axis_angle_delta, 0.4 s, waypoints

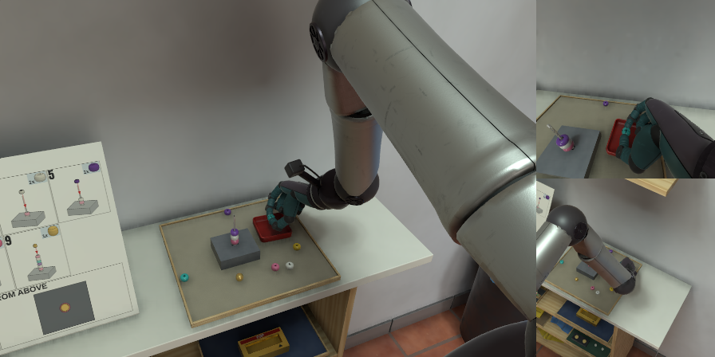R 635 -155 34, 20 51 -84, 93 -37 0, 4, tips 18 33 106, 18 59 108, 7 45 62, -10 43 56, -22 42 50. Camera 70 244 630, 67 -47 -57, -56 -83 2

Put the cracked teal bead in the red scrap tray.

position: 0.0 -0.4 -1.5; rotation: -0.64 -0.30 -0.70 0.4; gripper: 0.6; thumb: 0.0 -0.2 0.1; index: 0.0 0.2 0.0; middle: 0.0 -0.1 0.1; ring: 0.0 -0.1 0.0; little: 0.1 -0.1 0.1
